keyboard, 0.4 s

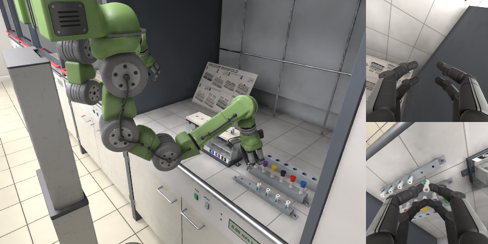R 268 585 785, 26 96 6, -21 0 98, 6, tips 19 -12 145, 18 10 146, -18 5 146, -18 -5 145. L -187 425 1402, 17 91 38, -91 0 41, 36, tips 19 26 147, 18 -26 147, -18 -26 147, -18 26 147. Base. Camera 695, 0 46 89, 100 1 0

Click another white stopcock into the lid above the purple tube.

R> a24 r75 w46 x6
